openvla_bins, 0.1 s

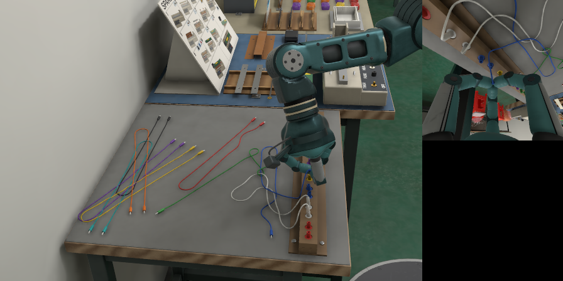R 204 64 1021, 25 66 71, -17 -69 71, 0, tips 0 -9 136, 9 5 136, -5 3 136. Base. Camera 677, -6 -84 -54

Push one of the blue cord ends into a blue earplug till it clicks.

128 129 127 121 135 154 6 128 129 127 127 127 126 129 127 126 128 128 128
